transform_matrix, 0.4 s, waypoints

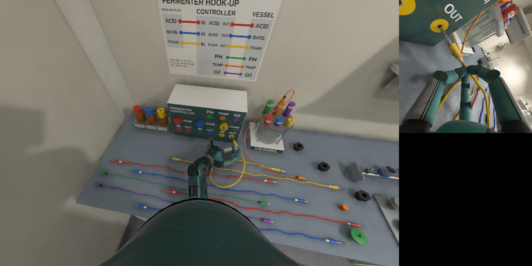R 486 -189 52, 30 -94 -15, -81 -34 48, 0, tips 0 -5 152, 10 6 153, -6 3 152. Base. Camera 105 -1 695, 61 -1 -79, -1 -100 0
matrix: 0.504 -0.808 0.305 0.486 0.026 -0.339 -0.941 -0.189 0.863 0.482 -0.150 0.052; gripper: 0.000; thumb: 0.000 -0.005 0.152; index: 0.010 0.006 0.153; middle: -0.006 0.003 0.152
base: 0.000 0.000 0.000

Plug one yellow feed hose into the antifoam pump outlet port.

matrix: 0.504 -0.808 0.306 0.491 0.026 -0.340 -0.940 -0.197 0.863 0.482 -0.150 0.048; gripper: 0.023; thumb: 0.000 0.016 0.138; index: -0.017 -0.010 0.133; middle: 0.021 -0.012 0.130
base: 0.000 0.000 0.001
